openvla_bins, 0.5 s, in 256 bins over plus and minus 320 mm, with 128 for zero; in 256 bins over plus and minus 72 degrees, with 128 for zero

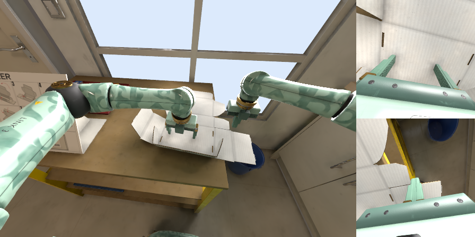R 261 27 553, 2 69 72, 98 12 -15, 0. L 16 67 537, 3 59 81, 97 17 -16, 101. Base. Camera 1251, 0 -69 -72

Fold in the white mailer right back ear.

130 132 137 127 129 130 0 128 128 128 128 128 128 239 128 128 128
